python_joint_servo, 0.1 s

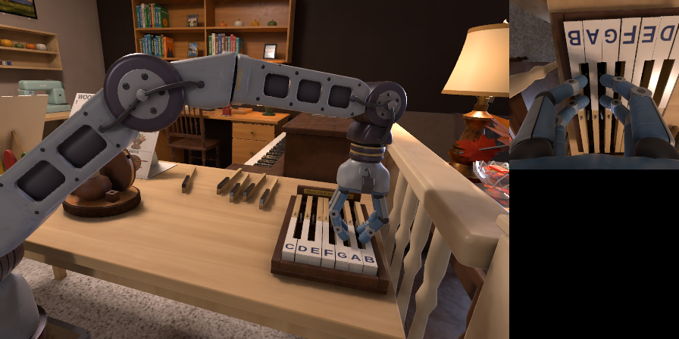R joints 63 43 54 -2 84 -155, 613 -622 59, -3 1 -100, -4 100 1, 18, tips 18 -17 147, 18 17 147, -18 16 146, -18 -16 146. Torso joints 116. Camera 77 -564 344, 91 26 -31, 29 -96 3
arm.servo_j([1.107, 0.752, 0.947, -0.028, 1.462, -2.713])
arm.gripper.move(0.018)
arm.move_thumb(0.018, -0.017, 0.147)
arm.move_index(0.018, 0.017, 0.147)
arm.move_middle(-0.018, 0.016, 0.146)
arm.move_ring(-0.018, -0.016, 0.146)
torso.move(0.116)

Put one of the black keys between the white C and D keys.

arm.servo_j([1.097, 0.741, 0.907, -0.027, 1.514, -2.704])
arm.gripper.move(0.029)
arm.move_thumb(0.018, -0.023, 0.147)
arm.move_index(0.018, 0.023, 0.147)
arm.move_middle(-0.018, 0.023, 0.146)
arm.move_ring(-0.018, -0.023, 0.146)
